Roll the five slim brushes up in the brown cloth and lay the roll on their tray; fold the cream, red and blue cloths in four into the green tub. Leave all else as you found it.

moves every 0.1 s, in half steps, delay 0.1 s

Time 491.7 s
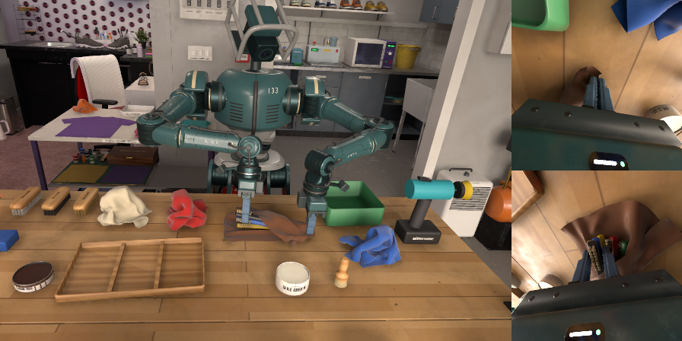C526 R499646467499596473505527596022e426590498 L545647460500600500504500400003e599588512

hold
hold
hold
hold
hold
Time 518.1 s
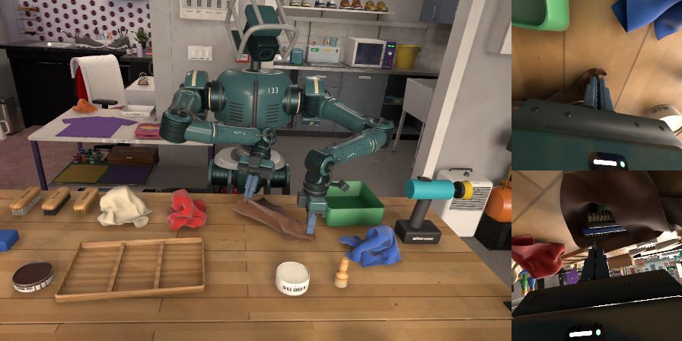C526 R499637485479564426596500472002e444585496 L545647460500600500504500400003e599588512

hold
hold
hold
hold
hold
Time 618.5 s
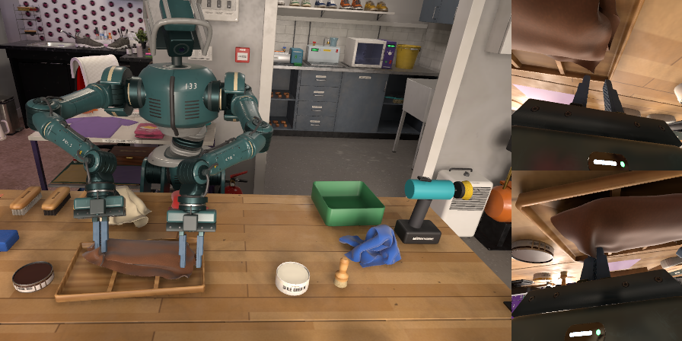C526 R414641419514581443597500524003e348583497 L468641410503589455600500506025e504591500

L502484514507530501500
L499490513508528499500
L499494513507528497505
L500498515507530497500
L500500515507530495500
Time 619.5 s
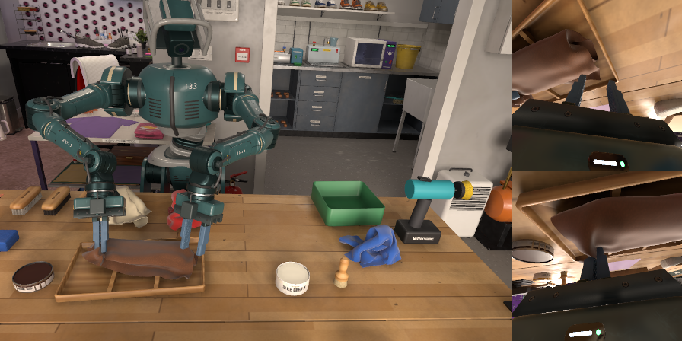C526 R414641419514581443597500524003e348583497 L468636418489595471584493446039e509589501

L496500517503534488505
L496500517503532486500e499488498
L498498516503532486500
L496498517503532486500
L498500516503530486505
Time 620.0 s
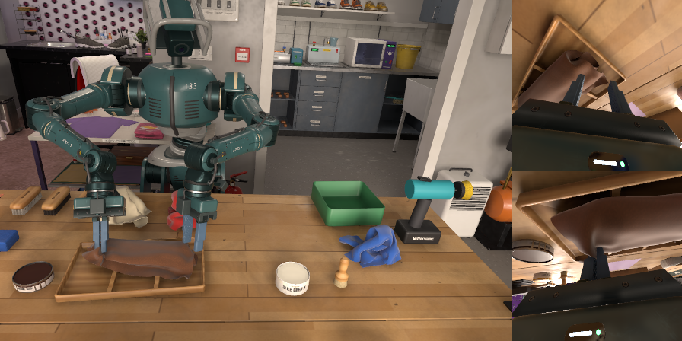C526 R414641419514581443597500524003e348582497 L467636423493597476561485422044e509586501

L497500514503528486500
L497500512503528486500
L497500512501526487500
L499500512501524488504
L500498511502520490500
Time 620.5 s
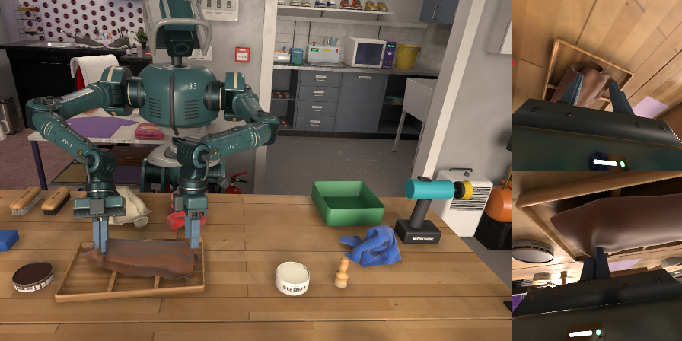C526 R414641419514581443597500524003e348583497 L466636427500598479537480409053e508585500

L498498510500518491503
L497500508501516493500
L499500507502514495500
hold
hold
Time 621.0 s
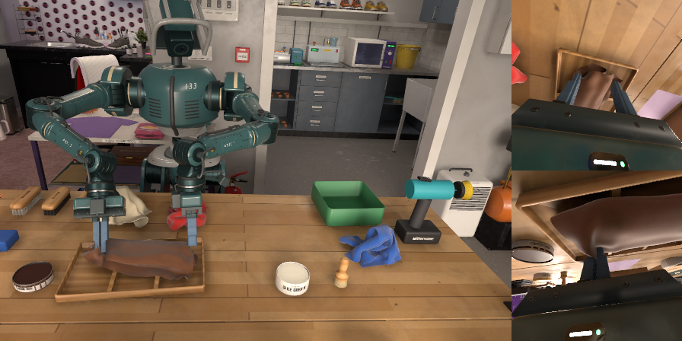C526 R414641419514581443597500524003e348583497 L466636429504598480521480404056e508585500

hold
hold
hold
hold
hold
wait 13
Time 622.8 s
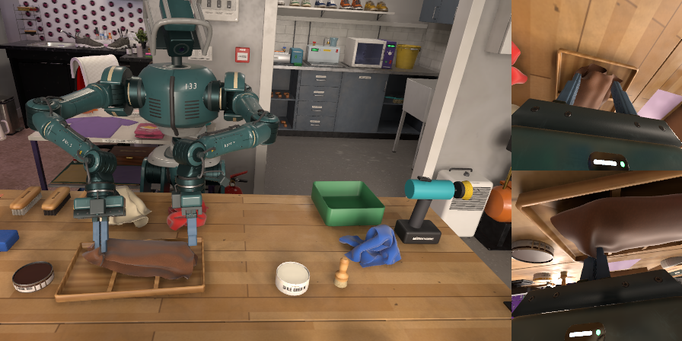C526 R414641419514581443597500524003e348582497 L466636429504598480521480404056e508585500

hold
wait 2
L498508496504500500500
L499514492509500500504
L497520488512500501500
L497522488512500503505
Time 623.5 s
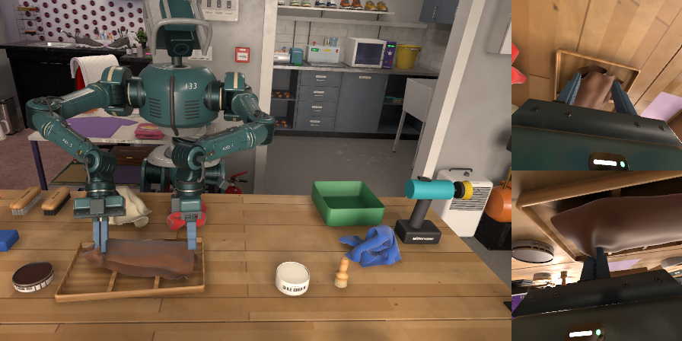C526 R414641419514581443597500524003e348582497 L465638428504599485521484403060e505585500

L498520490510500502500
L499516492507500501500
L498510496
hold
L500500500500500500500
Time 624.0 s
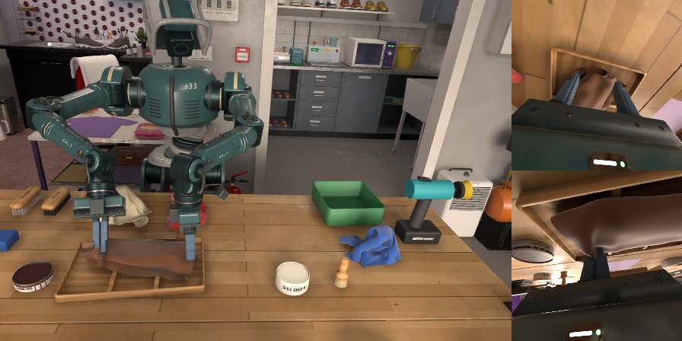C526 R414641419514581443597500524003e348582497 L465642426502600492521492403062e497587498

hold
hold
hold
L500502500
L500506500
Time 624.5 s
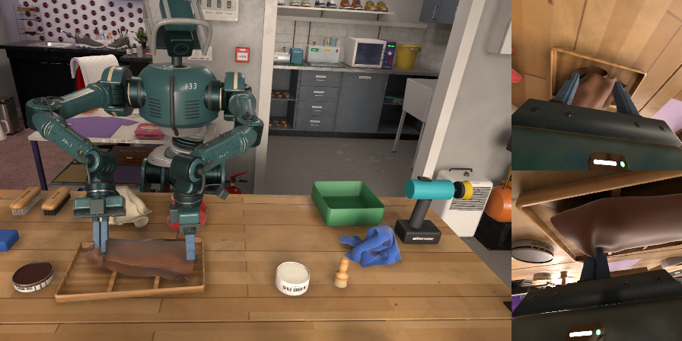C526 R414641419514581443597500524003e348582497 L465642426502600492521492403062e497587498

L500510500
L500512500
L500512500
L500510500
L500510500
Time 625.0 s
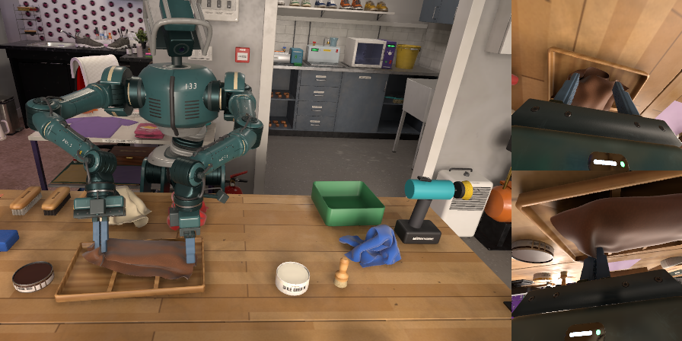C526 R414641419514581443597500524003e348582497 L465645426502600492521492403062e496588498

L500512500
L500512500
L500512500
L499512498
L499512498
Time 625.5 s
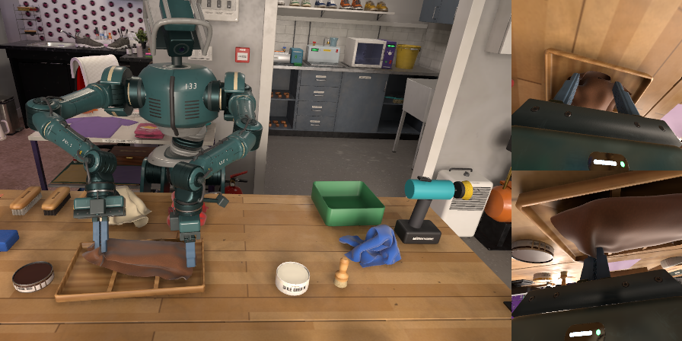C526 R414641419514581443597500524003e348582497 L465648426502600492521492403062e496590498

L500510500
L500510500
hold
L500500500
hold
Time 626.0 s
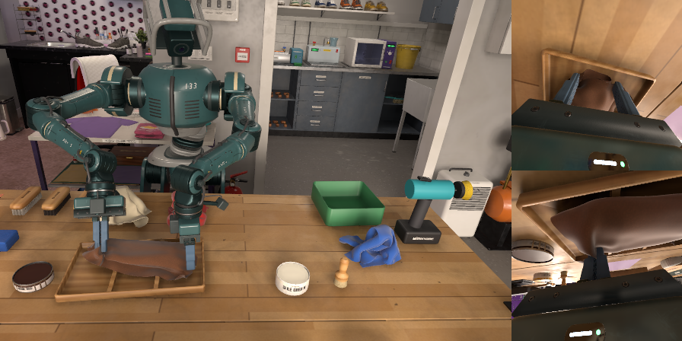C526 R414641419514581443597500524003e348582497 L465649426502600492521492403062e495591498

L500500500
hold
hold
hold
L499500498500500500497
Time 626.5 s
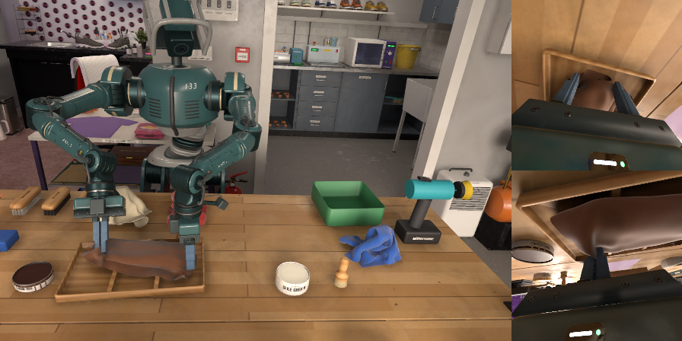C526 R414641419514581443597500524003e348583497 L465649426502600492521492403062e495591498

hold
L499498498500500500497
hold
L500500500500500500497
hold
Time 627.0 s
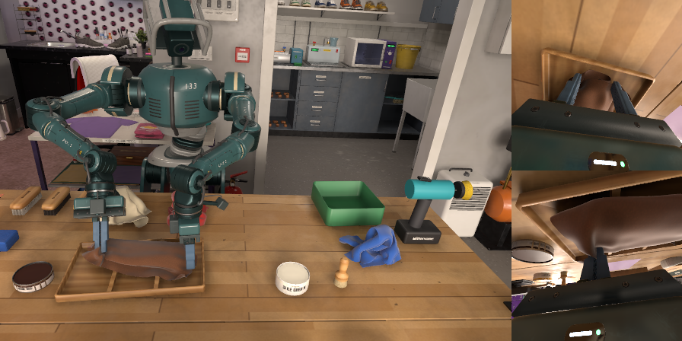C526 R414641419514581443597500524003e348582497 L465649425502600492521492403053e495590498

L500500500500500500497
hold
L500500500500500500497
hold
L500500500500500500497
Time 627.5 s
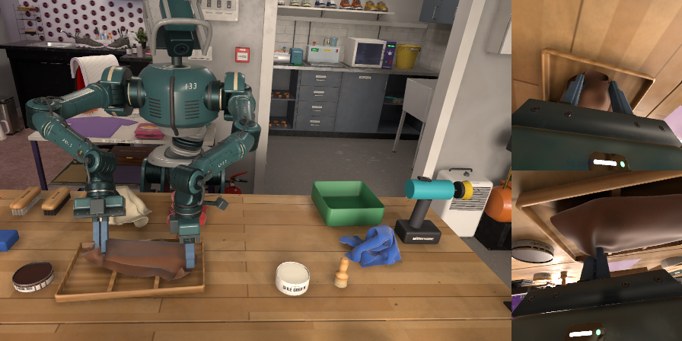C526 R414641419514581443597500524003e348582497 L465649425502600492521492403047e495591498

hold
L500500500500500500497
hold
L500500500500500500497
hold
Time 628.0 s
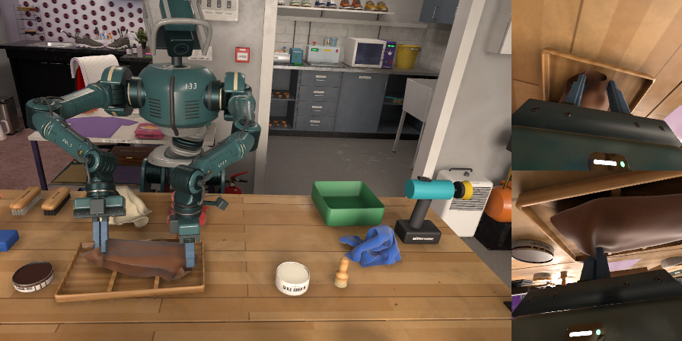C526 R414641419514581443597500524003e348582497 L465649425502600492521492403038e495591498

L500500500500500500497
hold
L500500500500500500497
hold
L500500500500500500497
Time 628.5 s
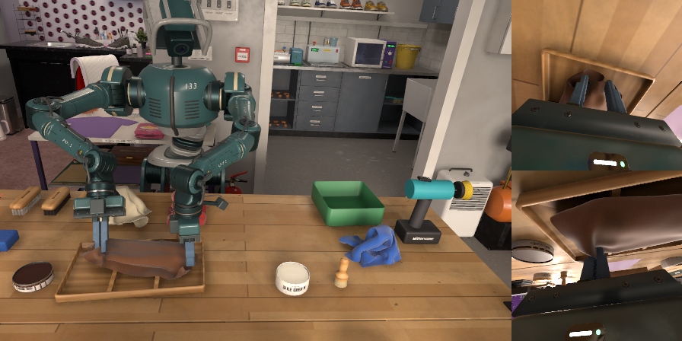C526 R414641419514581443597500524003e348582497 L465649425502600492521492403032e495590498

hold
L500500500500500500497
hold
L501500502500500500497
hold
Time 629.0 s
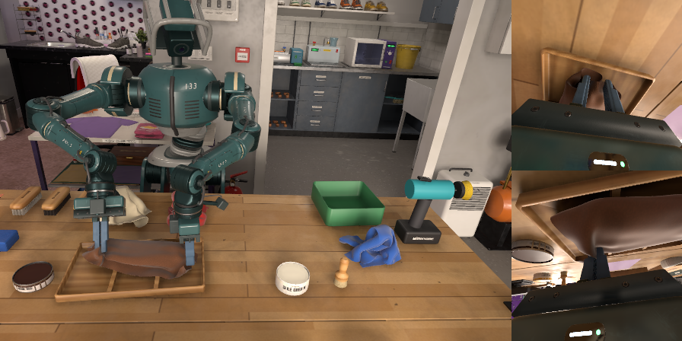C526 R414641419514581443597500524003e348583497 L465649425502600492521492403023e495590498

L500500500500500500497
hold
L500500500500500500497
hold
L500500500500500500497
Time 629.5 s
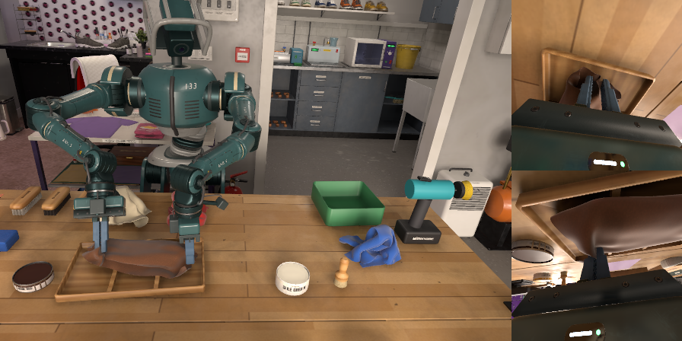C526 R414641419514581443597500524003e348583497 L465649426502600492521492403017e495591498

hold
L500500500500500500497
hold
L500500500500500500497
hold
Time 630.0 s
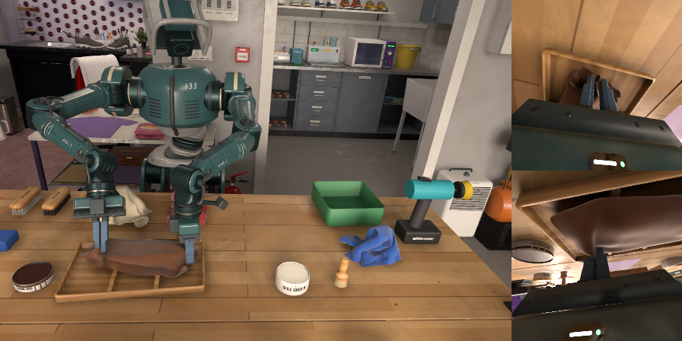C526 R414641419514581443597500524003e348583497 L465649426502600492521491403007e495591498

L500502500500500500497
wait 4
L500500500500500500508
hold
hold
hold
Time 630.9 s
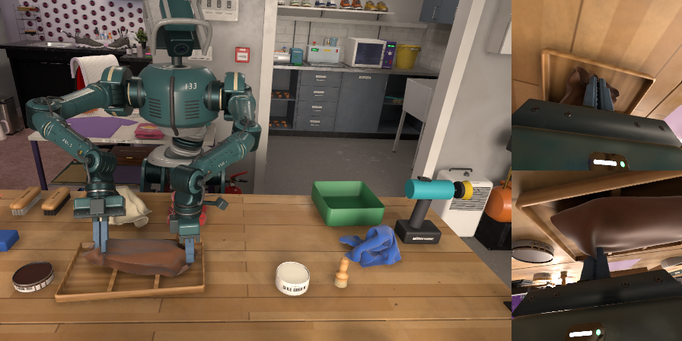C526 R414641419514581443597500524003e348582497 L465649425502600492521491403003e495591498

hold
hold
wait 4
R500496500503502501500 L501494502500500500490
R499492503505502502500 L502488504
R500488504507502501500 L502484505503502501500
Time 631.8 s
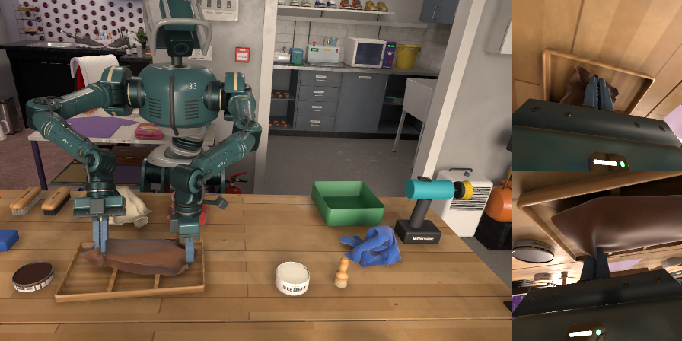C526 R414641419513581444597500523003e349582497 L465648426502600492521491403003e495590498

R499486503509504500500 L503482507
R499486503510506502500 L503480507500502500500
R500486504510504502500 L501478508500502500500
R500484504510502502500 L501478508
R500484504512502501500 L500478509503500501500
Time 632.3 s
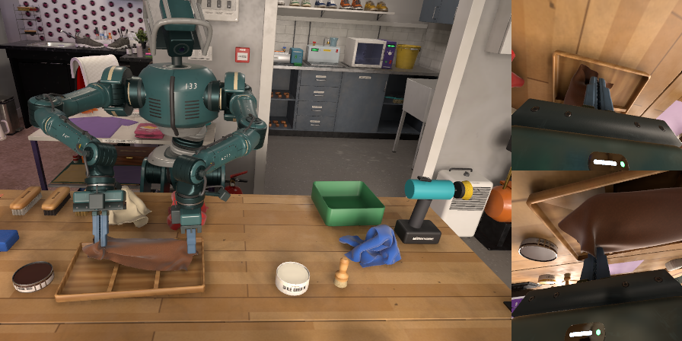C526 R414637420510586450598500520003e351580496 L465643428501600492519492402003e499588499

R501482506512502503500 L500480511504500500500
R499480507514500503500 L500478511504500500500
R499480512517500504500 L499476513504500500500
R497478514517500504500 L496476517505500502500
R498474516517500504500 L498476521507500501500
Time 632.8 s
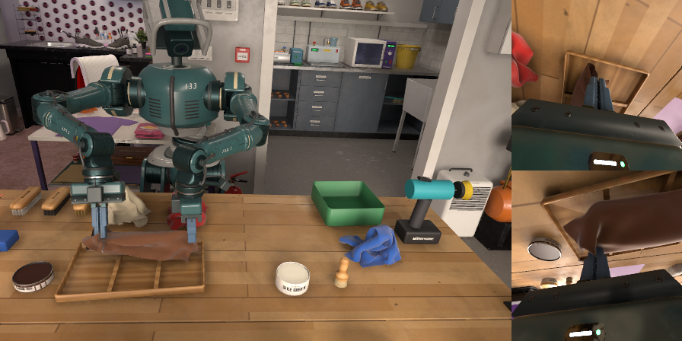C526 R414633422508592461598500519003e355577495 L465638430501600496519495402003e501586499

R498474516519500503500 L497476519509500500500
R498476516519500503500 L497476519509500500500
R496478515517500504500 L497478519508500503500
R497478514515500504500 L499478518508500503500
R499480513515500504500 L498482516507500501500
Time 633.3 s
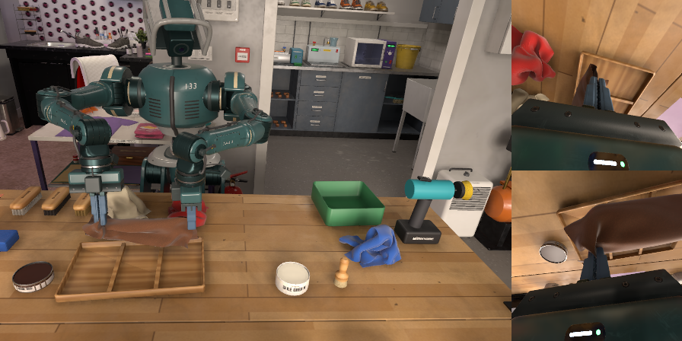C526 R413626426505597478598500519003e359574494 L464631436499600503519503402003e503584499

R499484512512500503500 L497484512506500499500
R500488509510500502500 L498488510504500500500
hold
R501498502 L501498502
hold
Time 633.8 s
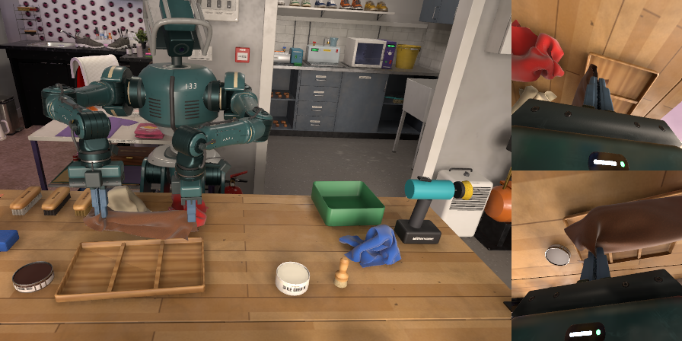C526 R413622429502599486598500519003e363572494 L464628439499600507519507402003e503582499

hold
hold
hold
hold
hold
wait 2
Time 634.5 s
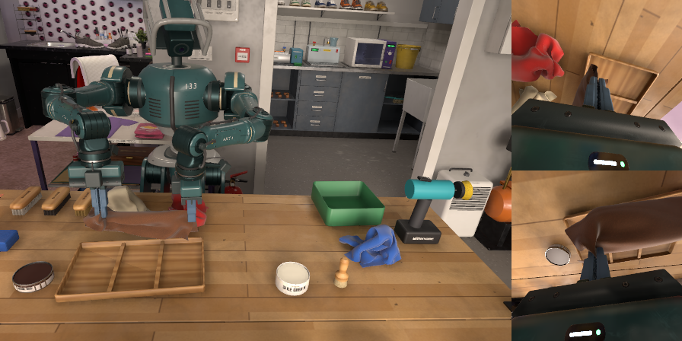C526 R413622429502599486598500519003e363572494 L464628439499600507519507402003e503582499

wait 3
R500502491497500499500 L502502490496500500500
R501506482493500499500 L502506479493500499500
R504510474490500498500e506500499 L503510472490502498500
R504512470488500499500 L503510468486502497500
R505510467488500497500 L504512465484502498500
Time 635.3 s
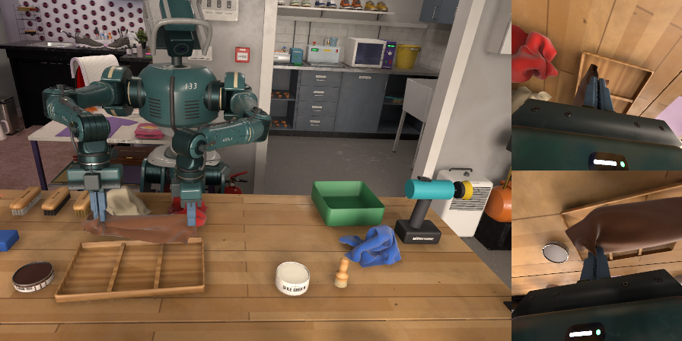C526 R413624425503598482598500519003e364572494 L465629435500600502518503402003e502582499

R504512465486502497500 L504514463484500498500
R503514468486502497500 L504514465483500496500
R503516472488500499500 L504514470485502496500
R503514477488500499500 L504514474488500499500e498500501
R503514481490500498500 L503514481491500500500
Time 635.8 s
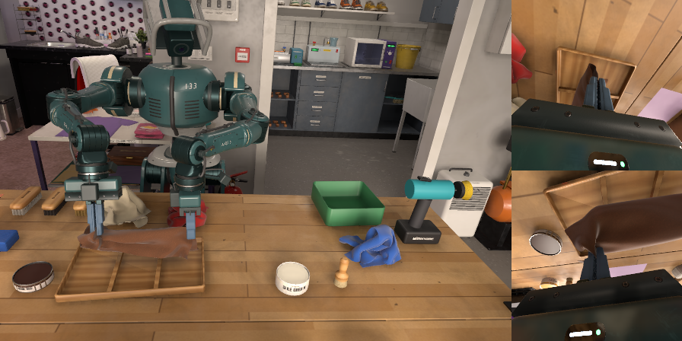C526 R414627416505595470598500518003e367575493 L466632426502599488517488402003e500584498

R500516489493500499500 L501514488491500500500
R499516494495500498500 L501516493493500499500
R501518497496500500500 L503518497495500498500
R501520497496500500500 L501518497496500500500
R501522497496500500500 L501520497496500500500
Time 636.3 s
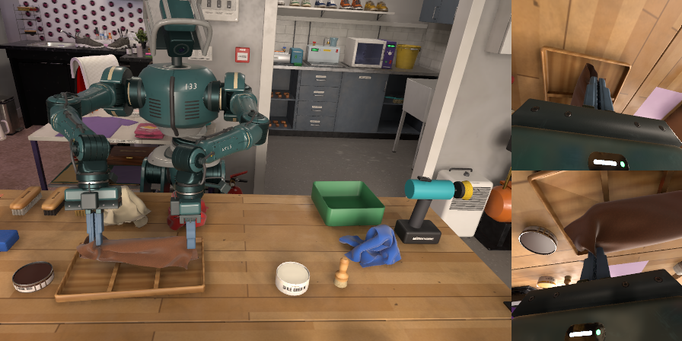C526 R415632413506593464598500517003e366578493 L466637422503598481517481403003e501585499

R501520497496500500500 L501520497496500500500
R501518497 L499520498496500500500
R499518498497500499500 L500516500
R499516498 L501512497497500499500
R500512500497500499500 L501510497
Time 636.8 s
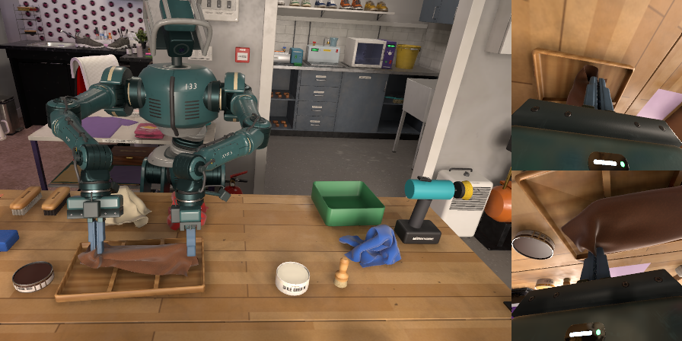C526 R415637413507592461598500517003e365581493 L466642422504597477517477404003e502588499

R502506499 L500506500
hold
hold
hold
hold
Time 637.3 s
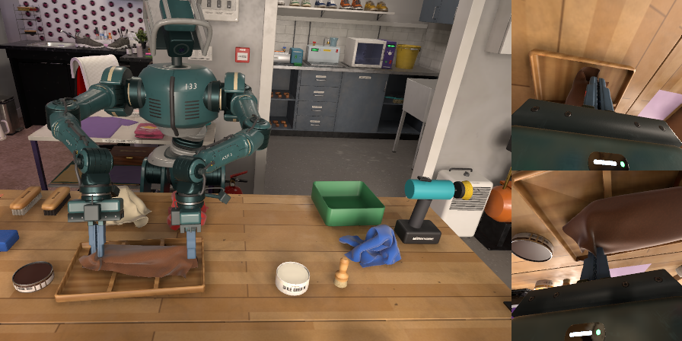C526 R415639412507591460598500517003e364582493 L466643422504597477517476404003e502589499

R497500499500500500510 L499500498500500500510
R495500498500500500519e499492498 L500500496500500500519
R492500497 L500500496
R492498497500500500511 L500500496500500500506
R493494499 L500494496
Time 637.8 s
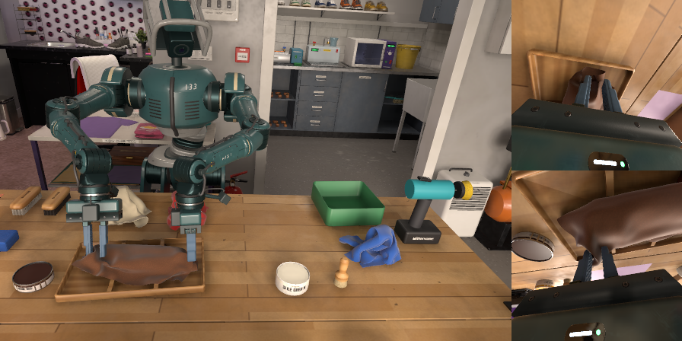C526 R414639412507591460598500517022e364581493 L467644421504597477517476404022e502589499

R494490501500500500504 L500486496
R495480504 L503476497
R493474505500500500503 L504468498500500500504
R495470504 L505464498
R495472504500500500504 L504466498
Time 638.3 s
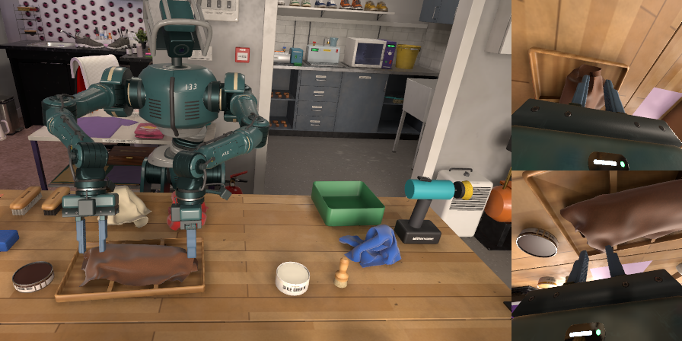C526 R412636412507591460598500517032e362579494 L467640420504597477517477404027e501587499

R495476504 L504472498
R497480503 L504476498
L502488499
R500498500 L500496500500500500503
hold
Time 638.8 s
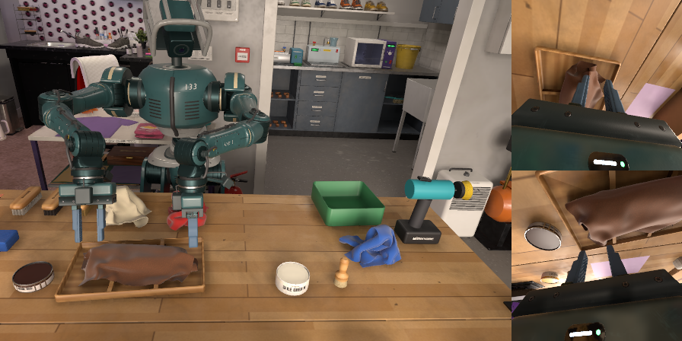C526 R411629413507591459598500517036e360576494 L468632420504597477517476404028e501584499

L500500500
hold
hold
R498500501501494502500
R497502499500486504500 L500502500498500501500
R496502500499482507500
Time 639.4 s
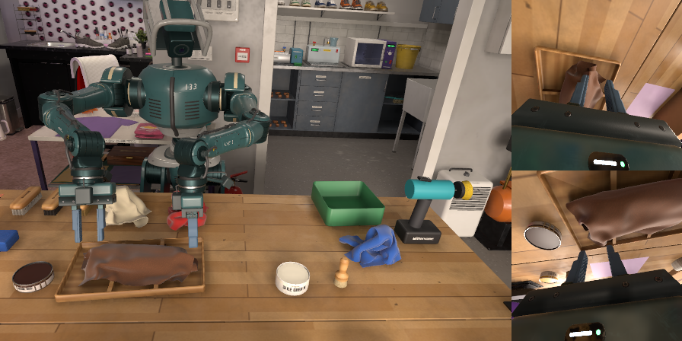C526 R411629413508591460598501521036e360576494 L468632420504597477517476404031e501584499

R496502500499480507500 L501502497499500503500
R494502501497476508500
R494502501497474508500 L502500499499502503500
R494502501498472510500 L502500499
R494502501498470510500 L503502497499502503500
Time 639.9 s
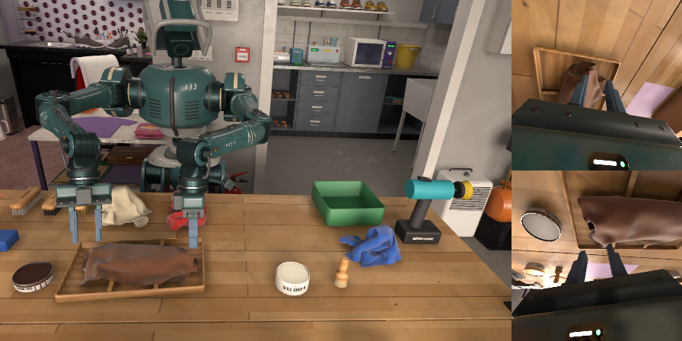C526 R410630413510591460591509541036e357577494 L468632419502597475516475404031e503584499

R494502501498468510500e490498502
R491502500498468510500 L501502497499500503500
R491502500498468510500 L502502499497500503500
R494504501497466512500 L502502499
R494502501497464512500 L501500497499502503500
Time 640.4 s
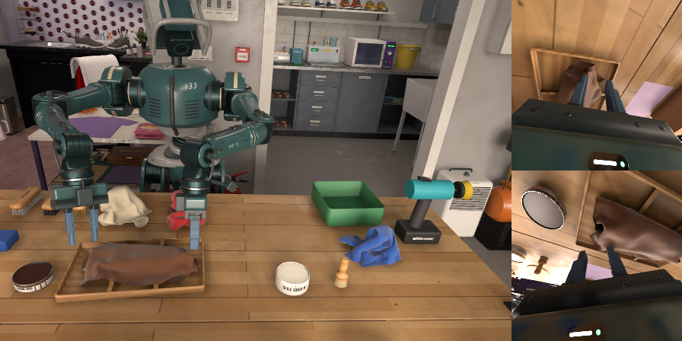C526 R408631414513591461575517564036e355577495 L469633419499597474516475405031e504585499

R491502500498464510500 L501500497500502504500
R489504500498466510500 L501502497
R492504501497466512500 L501502497497502503500
R494502501497466512500e498494501
R493502499499466512500 L504502498499500503500e508496503
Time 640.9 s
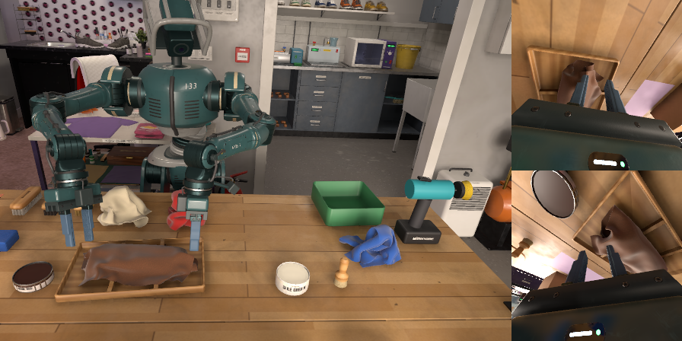C526 R405631414516592463544527586036e353579495 L469633418496596473515474405031e505585500

R493502499498466510500 L501502497499500503500
R494502501498468510500 L501500497499502503500
R492502501496470511500 L502502499499502503500
R494502501498470510500
R494504501497474508500 L501502497499500503500
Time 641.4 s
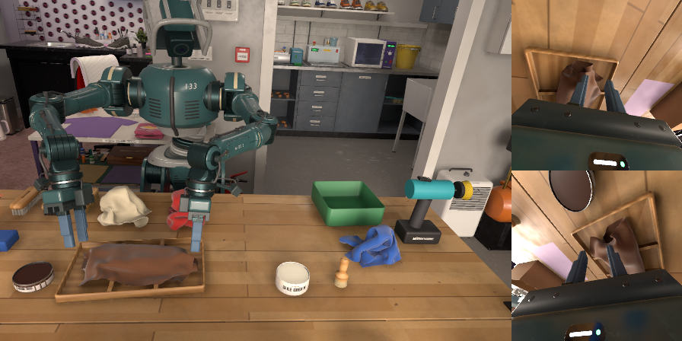C526 R403632414518592466513532594036e352578495 L469633418493596472515473405031e507585500

R494504501499476507500
R496502500499478507500 L501500497499502503500
R497500499499480507500
R496500502498484505500 L502502499498500501500
R496500502497488503500 L500502500498500501500
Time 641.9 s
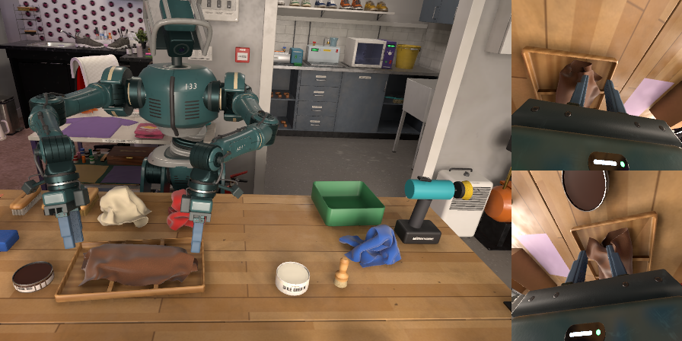C526 R402632414518593468490534594036e353579495 L470633417491595471515472405031e508586500

R497500499499492503500
hold
hold
hold
R497504499499498494497 L504504500498502505497
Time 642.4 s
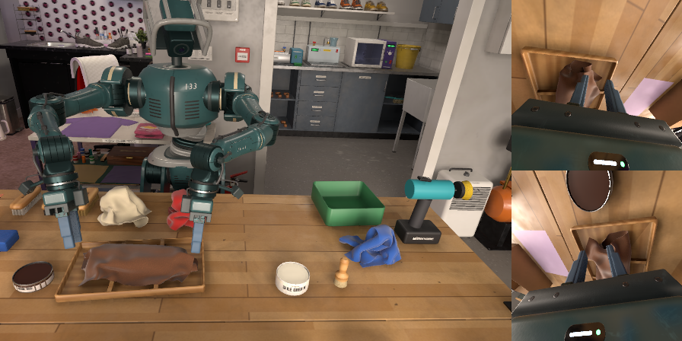C526 R402633414519593468485534593036e352579495 L470634417491595470515472405031e508586501

R495510498500496489495 L508506499497504512500
R492514497500494485500 L513510499495504518500
R492514497500492480500 L513510499493506518500
R489514494499492478500 L515512500493508518500
R489516494498492477495 L513512501492508521500
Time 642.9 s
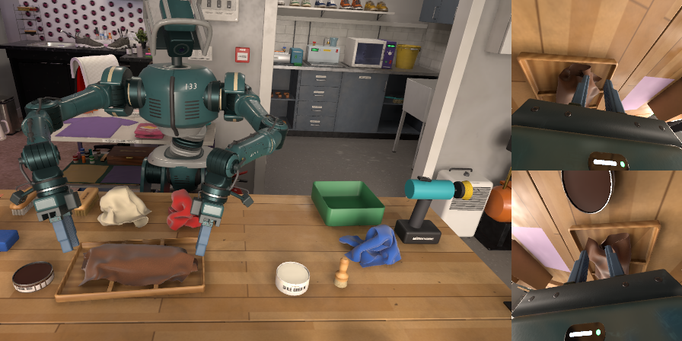C526 R400635413530590469485536592031e349583497 L472636417479592467515470406028e515590503

R491516495497492479500 L515514500494506520497
R492514497498492481500 L513512499494506520500
R492510497499494483500 L510510498495506518500
R494508496499496487500 L509508500497504512500
R497504499499498492500 L504504500
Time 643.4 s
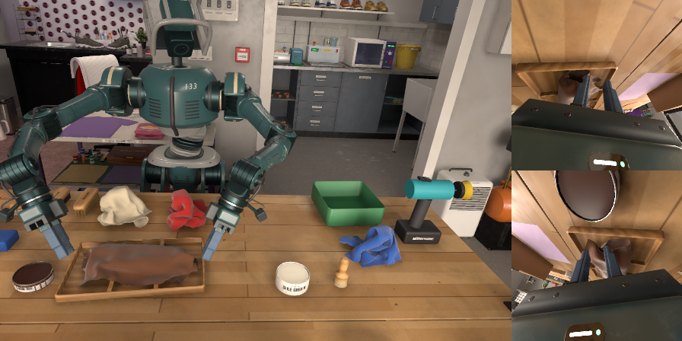C526 R397639412550582471486540590026e345591498 L476639417460584464515467407025e522596508

R500502500501498497497
hold
R500500500500500500500
hold
R500500500
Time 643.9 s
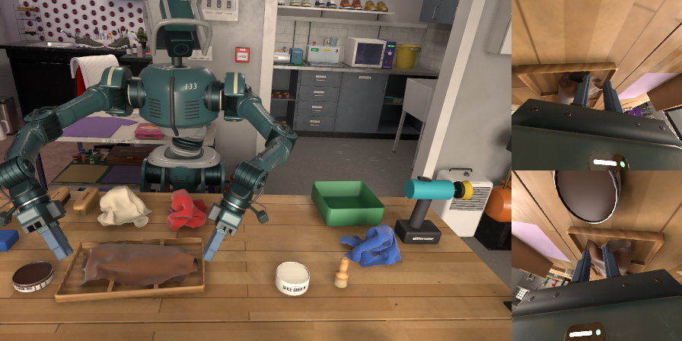C526 R397639412552581472486541590023e345592499 L476639417458583463515466407025e523597508

hold
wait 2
R502498499504506498503 L497498499503496501500
R505494498508514499504 L495494498505492502500
R506492499513518499500e508484494 L492492497510488502500
R508492499514520498500e511482495 L492492497512486501500
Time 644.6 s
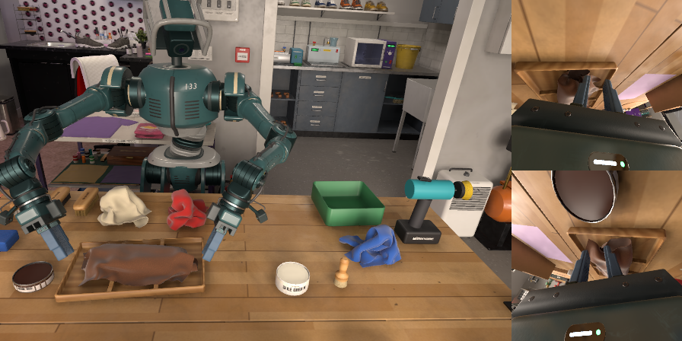C526 R397639411552581472489539592027e346591498 L476639417459584464517468407025e522597508

R507490497514522498500 L492490497513484501500
R507488497516524497503 L489490496514482503503
R507490497518528496500 L489488494515482504500
R509490496518530496500 L489490496517482504500
R509488496518530496500 L488488497516480502500
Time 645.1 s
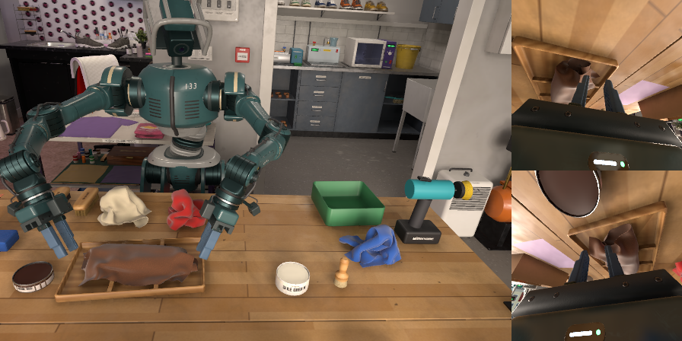C526 R400636411547584473513523596030e350587497 L473636415462587469533481407028e516593504

R512488497518530496503 L487488495514478503500
R511488495518530496500 L487490495514478503500
R511490495516530497500 L489490494514478503500
R511492495512530497500 L487492495512478501500
R511494495510530498503 L487494495509478500503
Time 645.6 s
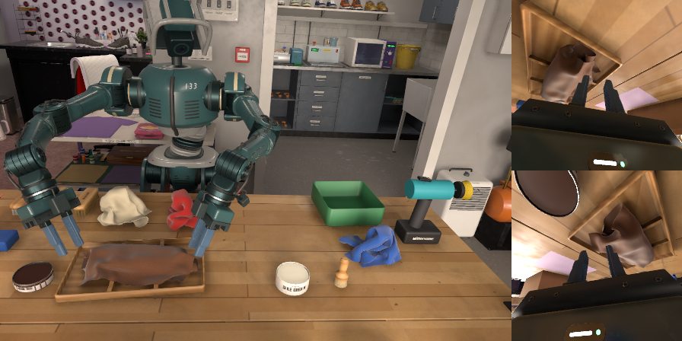C526 R402633410543587475538508592033e356584495 L470633414465590474550494413028e508589501

R509494496508530499500 L489494496507476501500
R509496496506528499500 L489496496504476500500
R510500493502528499500e498490501 L489500494500476500500
R512504493500528500503e498486501 L486504493500476500500
R510506493500530500500e498492501 L489508494500472500500e500500500
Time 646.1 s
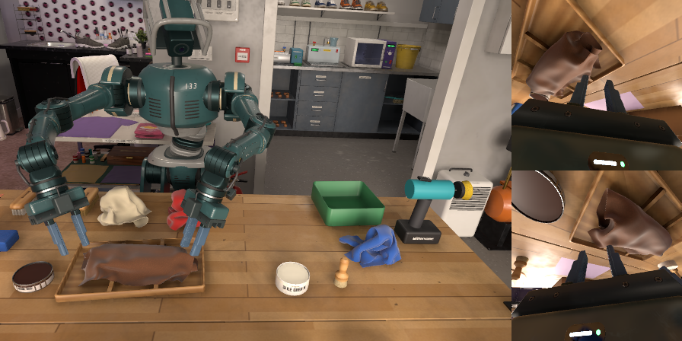C526 R406632408536588470565500576036e357582494 L466632413471591472569500428031e505588500

R512508493499532498500 L488508492498470501500e503498501
R512510493497532499500 L488508492496468502500
R514512492497532499503 L486512493496468502500
R513512490497532499500 L486514493498468501500
R513512490497532499500 L486514493498468501503
